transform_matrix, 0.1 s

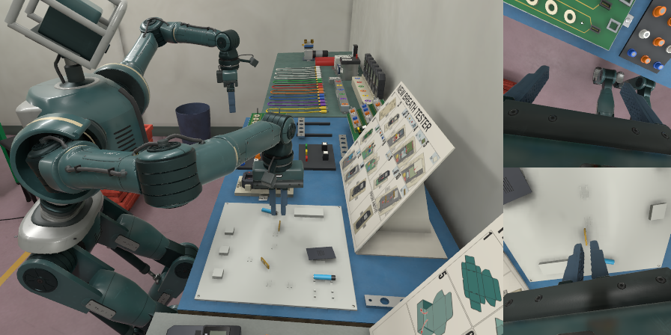R 485 -174 54, 0 0 -100, -99 10 0, 12. L 387 343 145, 0 0 -100, 0 -100 0, 110. Base. Camera 404 -881 567, 3 87 -49, 100 -6 -5
right matrix: -0.104 -0.995 0.002 0.485 -0.995 0.104 0.002 -0.174 -0.003 -0.002 -1.000 0.054; gripper: 0.012
left matrix: 1.000 0.002 0.000 0.387 0.002 -1.000 -0.001 0.343 0.000 0.001 -1.000 0.145; gripper: 0.110
base: 0.000 0.000 0.000

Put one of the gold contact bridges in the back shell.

right matrix: -0.207 -0.978 0.002 0.485 -0.978 0.207 0.002 -0.184 -0.002 -0.002 -1.000 0.041
left matrix: 1.000 0.001 0.001 0.387 0.001 -1.000 0.000 0.343 0.001 0.000 -1.000 0.145
